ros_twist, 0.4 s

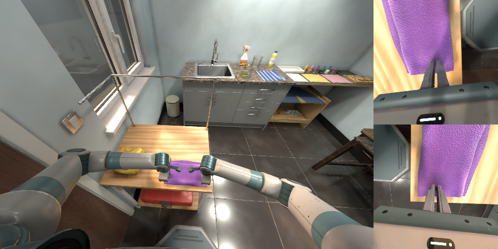R 463 -76 823, 15 0 -99, 99 0 15, 7. L 463 148 822, 15 0 -99, -99 0 -15, 7. Base. Head 4 45. Camera 136 6 1629, 70 5 -71, 7 -100 0

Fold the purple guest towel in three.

right_twist: {linear: {x: -0.059, y: 0.002, z: -0.001}, angular: {x: 0.00, y: 0.00, z: 0.00}}
right_gripper: {position: 0.009}
left_twist: {linear: {x: -0.057, y: 0.000, z: 0.000}, angular: {x: 0.00, y: 0.00, z: 0.00}}
left_gripper: {position: 0.009}
cmd_vel: {linear: {x: 0.000, y: 0.000}, angular: {z: 0.000}}
head: {pan: 0.00, tilt: 0.00}
